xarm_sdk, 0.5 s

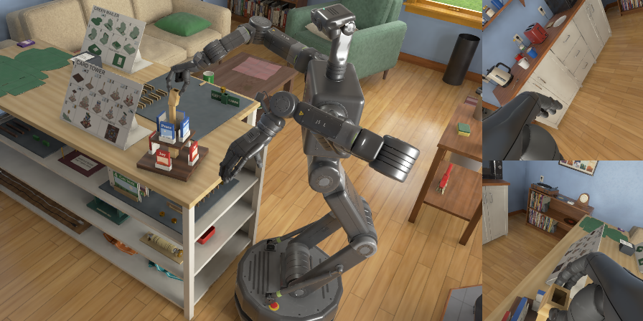R 568 -124 338, 24 30 -92, 93 -35 12, 27, tips 14 24 124, 24 65 126, 6 67 125, -10 43 56, -22 42 51. L 277 429 415, 0 0 -100, -86 -51 0, 96, tips 15 12 123, 21 -106 124, 4 -106 125, -13 -107 122, -28 -104 102. Base. Camera 266 1403 1183, 1 -80 -60, -100 -7 7
right.set_servo_cartesian([568.0, -124.2, 338.3, 172.3, -21.3, 72.0])
right.set_gripper_position(242)
right.move_thumb(14.1, 23.5, 124.5)
right.move_index(24.1, 64.9, 126.1)
right.move_middle(5.9, 66.7, 125.3)
right.move_ring(-9.9, 42.5, 55.7)
right.move_little(-22.1, 41.9, 50.8)
left.set_servo_cartesian([276.6, 429.0, 415.3, -179.9, -0.1, -59.6])
left.set_gripper_position(850)
left.move_thumb(15.0, 12.0, 123.1)
left.move_index(21.1, -105.7, 124.2)
left.move_middle(4.0, -106.2, 125.3)
left.move_ring(-12.5, -106.9, 121.5)
left.move_little(-28.1, -104.4, 102.2)
base.move(0.0, 0.0, 0.0)

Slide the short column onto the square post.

right.set_servo_cartesian([574.9, -120.5, 338.0, 174.9, -18.7, 71.7])
right.set_gripper_position(112)
right.move_thumb(16.1, 38.5, 121.4)
right.move_index(22.5, 55.1, 123.2)
right.move_middle(5.7, 62.4, 124.0)
right.move_ring(-10.0, 42.0, 55.9)
right.move_little(-21.8, 41.9, 50.9)
left.set_servo_cartesian([276.5, 429.1, 415.3, -179.9, -0.1, -59.6])
base.move(-0.1, -0.1, 0.0)
